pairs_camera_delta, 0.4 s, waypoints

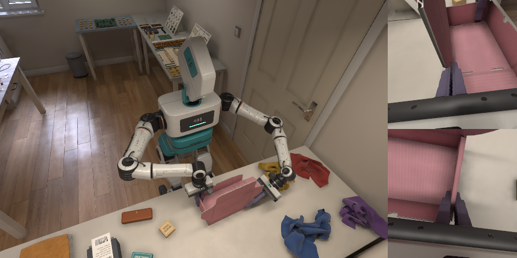R 28 384 1082, 3 79 61, -90 28 -32, 9. L 277 391 1075, -74 66 16, -43 -63 65, 3. Base. Camera 1054, 2 -72 -69

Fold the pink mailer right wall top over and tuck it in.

R: position x=-1 y=+13 z=+13 rotation rx=+0.4 ry=-0.2 rz=-0.4 grip=-4 | L: position x=+2 y=+2 z=+0 rotation rx=-0.3 ry=+0.0 rz=-0.3 grip=-2 | base forward=+0 left=+0 turn_left=+0.0
